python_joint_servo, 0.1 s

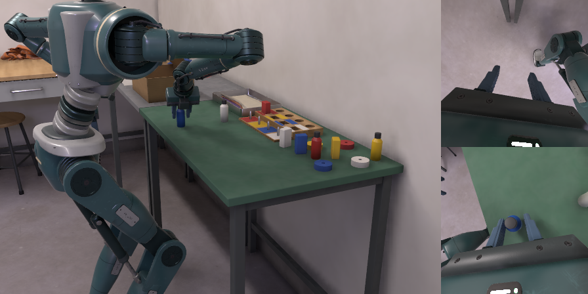R joints 88 21 -115 121 -133 43 50, 335 66 826, 19 54 -82, 94 -35 -1, 39. L joints 87 116 -147 132 41 -44 17, 128 396 702, 8 -3 -100, -31 -95 1, 60. Torso joints 352. Base. Camera -447 -1420 1305, 51 79 -34, 84 -54 -1
right.servo_j([1.529, 0.362, -2.001, 2.120, -2.328, 0.750, 0.878])
right.gripper.move(0.039)
left.servo_j([1.523, 2.029, -2.562, 2.305, 0.712, -0.774, 0.295])
left.gripper.move(0.060)
torso.move(0.352)
base.move(0.000, 0.000, 0.000)

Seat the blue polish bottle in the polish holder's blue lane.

right.gripper.move(0.038)
